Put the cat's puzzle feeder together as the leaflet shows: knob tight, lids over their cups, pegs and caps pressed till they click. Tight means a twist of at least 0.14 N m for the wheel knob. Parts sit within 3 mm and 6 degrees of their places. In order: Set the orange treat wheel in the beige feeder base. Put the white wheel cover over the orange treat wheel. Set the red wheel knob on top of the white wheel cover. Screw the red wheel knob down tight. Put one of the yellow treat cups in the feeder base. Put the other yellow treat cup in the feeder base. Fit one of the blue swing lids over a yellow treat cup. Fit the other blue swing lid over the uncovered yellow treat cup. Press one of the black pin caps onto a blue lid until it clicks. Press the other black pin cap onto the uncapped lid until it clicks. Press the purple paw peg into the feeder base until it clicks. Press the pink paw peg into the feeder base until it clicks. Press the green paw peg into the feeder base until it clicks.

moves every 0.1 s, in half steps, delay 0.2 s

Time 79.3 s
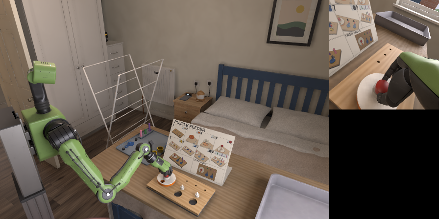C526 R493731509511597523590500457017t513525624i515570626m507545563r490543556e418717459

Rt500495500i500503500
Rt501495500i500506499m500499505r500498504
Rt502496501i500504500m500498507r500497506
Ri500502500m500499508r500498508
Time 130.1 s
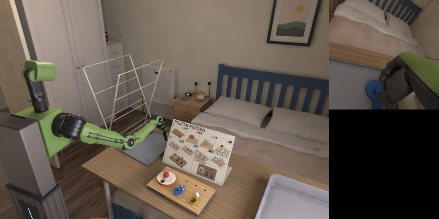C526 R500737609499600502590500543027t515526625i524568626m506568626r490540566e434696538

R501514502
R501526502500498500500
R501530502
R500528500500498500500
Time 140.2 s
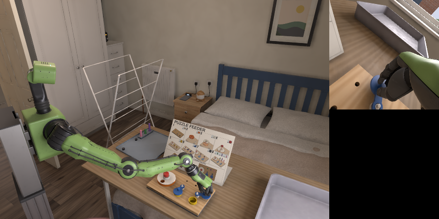C526 R544734475502600502590498456008t516535625i524557625m506559625r490542560e448687469

R494502489500506500500r500499501
R492502490500506500500
R492502490500506500500t498503499
R493502492500506500500
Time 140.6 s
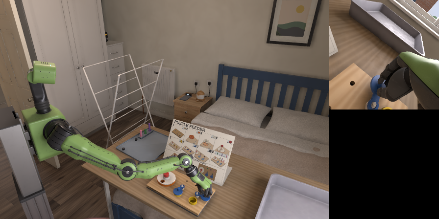C526 R543734473503600502587498451009t516535625i524558626m507560626r490541561e447688468

R491502493500506500500
R489502493498506501500
R490502495500506500500
R488502496500506500500
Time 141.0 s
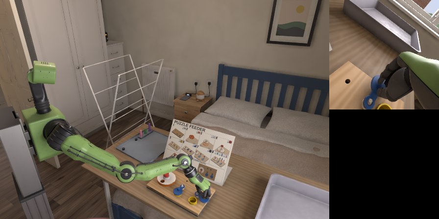C526 R541734470503600501585498447009t516535625i524559626m507559626r490541562e446690465

R489502498500506500500
R489502498500506500500
R487504498500506500500
R487502500501506502500
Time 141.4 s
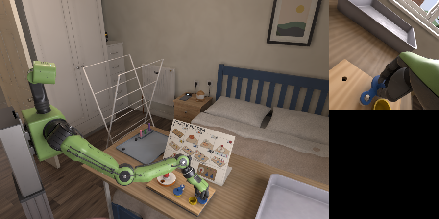C526 R538734469503600501582498443009t515535624i524560626m507559625r490541562e444692463

R485504501499504503500
R484506502499504503500t501502499r500500501
R484510503
R482516504501504502500t501501500i498493498
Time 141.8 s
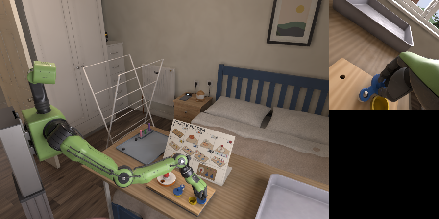C526 R536733469504600501580498440009t514537624i525563627m507561626r490541562e443693461

R480518505
R480520505499502504500
R484518508
R482518509499502504500
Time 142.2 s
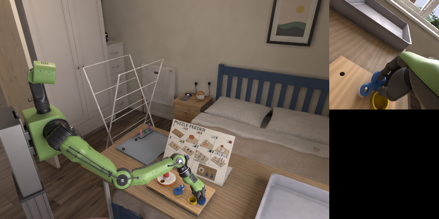C526 R534733469505600501579497438010t515539624i526568628m506559625r490541562e441695460

R482520509
R484522510
hold
R493524509
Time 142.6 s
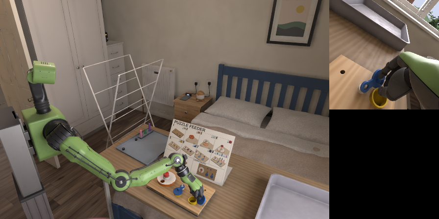C526 R531732469506600501578496437011t515539624i527572628m507558625r490541562e440697458

R494526508
hold
hold
hold
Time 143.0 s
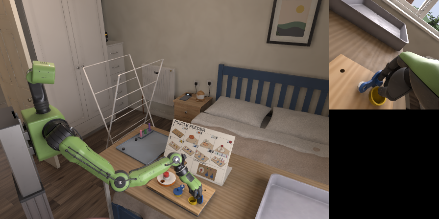C526 R530733469505600500578496437007t515539624i525563627m507558625r490541562e439697458

Rm500499500
Ri500499500
R500502500500502500500t500499501m500497500r500500504
Rt500502499i500498499m500499499r500500503
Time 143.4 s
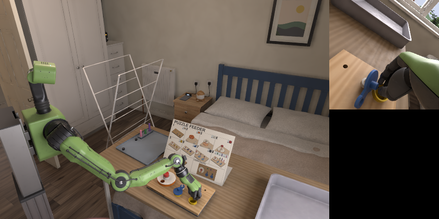C526 R530735470503600501578498437003t515539624i523556625m507558625r490541562e439698459

Rt500500501i500499500m500499500r500500503
hold
Ri500501501
hold
hold
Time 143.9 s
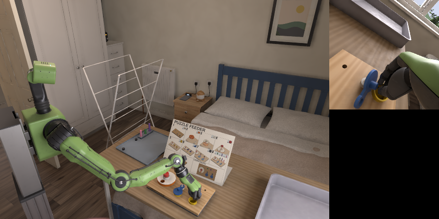C526 R530735470503600501577498437002t515539625i524555625m507556625r490540566e439698459

R503502503
hold
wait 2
R500496500500502500500
R497488499500504500500
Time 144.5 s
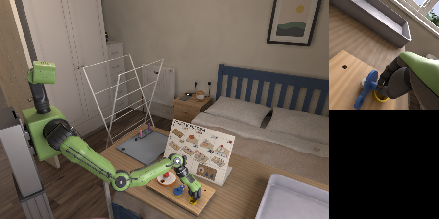C526 R530735470503600501577498437002t515539625i523556626m507556625r490540566e439698459

R497486497500506500500
R497488497
R499492498500502500500
hold
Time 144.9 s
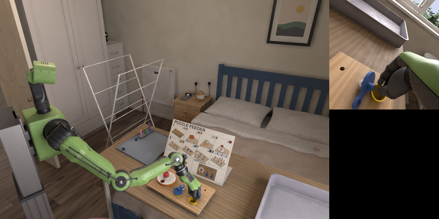C526 R529732469503600501575498434002t515539625i523556626m507556625r490540566e440697459

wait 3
R501504502
hold
R501504504
hold
hold
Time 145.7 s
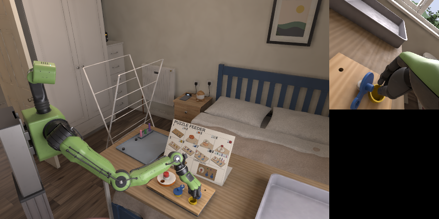C526 R529732469503600501575498434002t515539625i523556626m507556625r490540566e440697458

hold
Rt500498500i501502501m500499500
Rt499488502i500515503m499493494
Rt500473503i499526503m498484475
Rt501466501i494535500m499487459
Rt501468498i492533496m501496460
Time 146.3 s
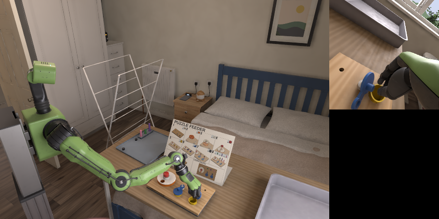C526 R529732469503600501575499434007t515535625i524560627m506554624r490540566e440697458

Rt500476496i494523495m501502478
Rt499483496i496512496
Rm500501497
hold
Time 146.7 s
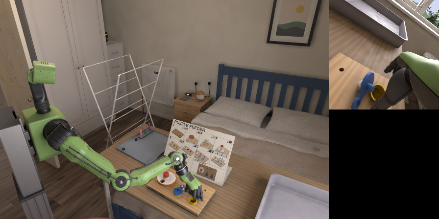C526 R529732469503600501575499434060t516497626i517601625m506542578r490540566e440697458

hold
R499502503503504497500t500509502i500492501
R498502505505510496500t500512502i500488501
R498504507508514493500t500513501i500490500
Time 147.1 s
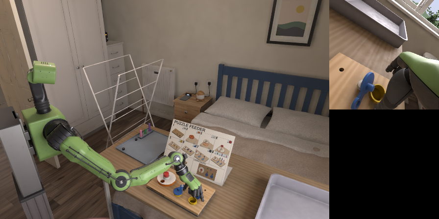C526 R529732469503600501575499434070t515488623i515603625m506543575r490540566e440697458

R500504511511516490500t500510500
R497504510511518490500t500509500i500493499
R496504508511518490500t500510500i500490500
R496504508509514490500t500510500i500489500
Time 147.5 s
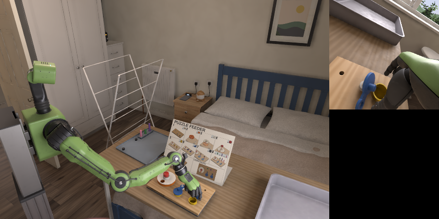C526 R529732471509599507568499427049t515502625i515590626m506543575r490540566e439698458

R498504507507510491500t500509500i500489500
Rt500509500i500488500
R501502502t500508500i500494500
Rt500509500i500495500
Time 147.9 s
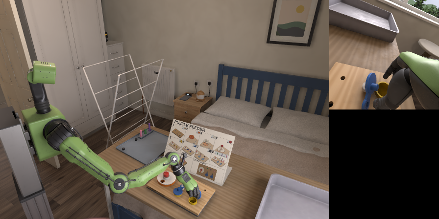C526 R528732472517598512560500420031t515514625i515577626m506543575r490540566e437700457

Rt500503499i500494499m500501499r500500499
Rt500502500i499498500m500501500r500499500
Rt500502500
Rt500503500i499500500
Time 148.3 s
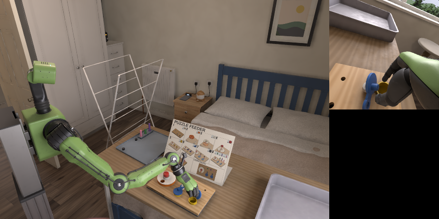C526 R528732472518598513559500419018t515523625i515569626m506543574r490540566e437700457

R503506503500498500500t501504499i501495499m500500499r500501499
R506508506500496500500t500502500i500498500m500499500r500501500
R510510509500494500500m500500501
R510512509500494500500m500500501
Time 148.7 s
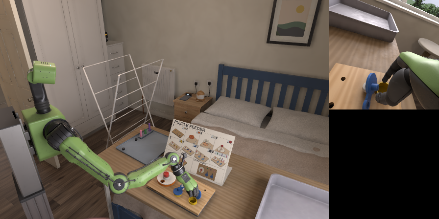C526 R529732472517598513560500420015t515526624i515568625m506544574r490540566e437700457

R509512507500494500500
R507510508500494500500
hold
hold
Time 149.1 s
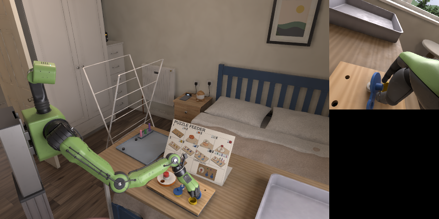C526 R530734474517598514563500423014t515526625i515567626m506543575r490541566e438700458

Rt500505500i501494500
Rt500506500
Rt500506500i501493500
R503502501t500506500i500494500
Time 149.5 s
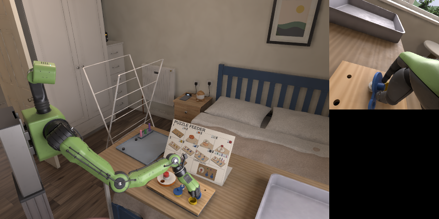C526 R531735474516598514564500424010t515529625i515564626m506543575r490541566e438700459

Rt500502499i500497499
Rt501506498i501494498m500500498r500500498
Rt501506498m500500497r500500497
Rt501507498i501494498m500500497
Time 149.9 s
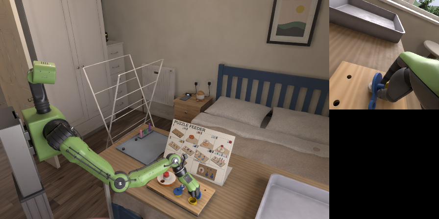C526 R531735474516598514564500424004t515532625i516560626m506543575r490541566e438700459

Rm500500497r500500497
Rm500500497r500500497
Rm500500497
Rm500500497r500501498
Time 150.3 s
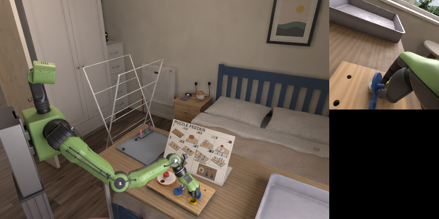C526 R531735474516598514564500424003t515533624i516559625m506544571r490541562e438700459

R501492504
R504482505
R504474505
R504470505
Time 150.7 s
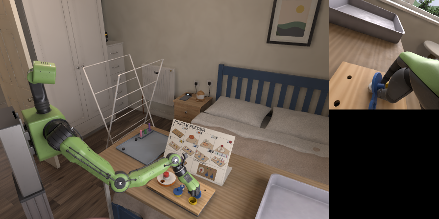C526 R531733475516598514564500424003t515533624i516559625m506544568r490542560e438699459

R507470508
R508476510500496500500
R509488514495488504500
R513494519493480509500
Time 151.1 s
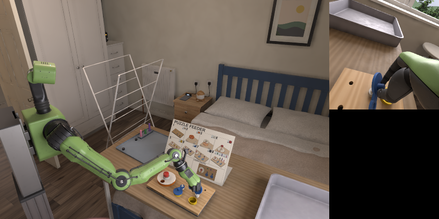C526 R532727476517598514565500424003t515533624i516559625m506544568r490542560e440697460

R514500522491474510500
R516502526490472508500
R518502527490470508500
R518502526489470506500
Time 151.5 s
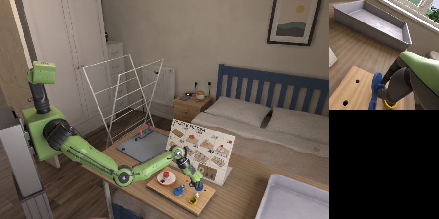C526 R535726480509599510576500435003t515533624i516559625m506544568r490542560e442695464

R514504522491472505500
R510508518491476505500
R509520514492482503500
R506530511496486501500
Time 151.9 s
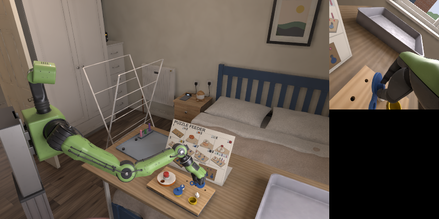C526 R538726485502600504589500454003t515533624i516559625m506544568r490542560e445692469

R505532507496490501500
R504526505498492501500
R501516504
hold
